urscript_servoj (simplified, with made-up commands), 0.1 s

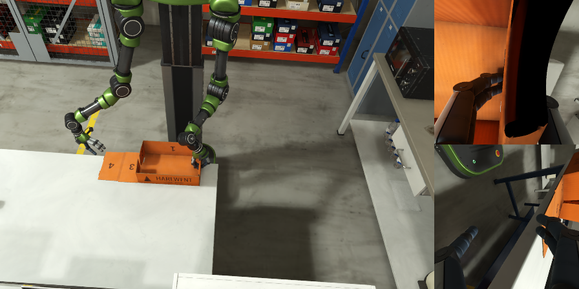R joints 65 10 57 7 -73 -135, 298 -475 770, 28 70 -66, 24 61 75, 100, tips 0 -59 146, 12 57 147, -12 58 147. L joints -26 -4 87 -38 -100 -64, 401 143 822, 4 2 -100, 0 100 2, 6, tips 0 10 143, 12 -13 144, -12 -12 145. Torso joints 758. Base. Camera 1489 193 2354, -63 2 -77, -4 100 5
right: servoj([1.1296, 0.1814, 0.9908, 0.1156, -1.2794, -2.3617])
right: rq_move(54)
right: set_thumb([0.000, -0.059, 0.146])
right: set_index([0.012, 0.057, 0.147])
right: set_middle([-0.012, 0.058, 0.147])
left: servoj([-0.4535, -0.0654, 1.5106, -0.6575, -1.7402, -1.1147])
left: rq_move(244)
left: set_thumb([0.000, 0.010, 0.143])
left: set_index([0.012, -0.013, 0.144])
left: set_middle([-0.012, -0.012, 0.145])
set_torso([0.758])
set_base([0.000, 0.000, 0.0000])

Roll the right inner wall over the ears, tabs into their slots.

right: servoj([1.1175, 0.2559, 0.7551, 0.1135, -1.1074, -2.3648])
right: rq_move(53)
right: set_index([0.012, 0.058, 0.147])
right: set_middle([-0.012, 0.057, 0.146])
left: servoj([-0.4663, -0.0536, 1.4681, -0.6659, -1.7357, -1.0916])
left: rq_move(255)
left: set_thumb([0.000, 0.005, 0.141])
left: set_index([0.012, -0.010, 0.143])
left: set_middle([-0.012, -0.007, 0.144])
set_base([0.000, 0.000, -0.0003])
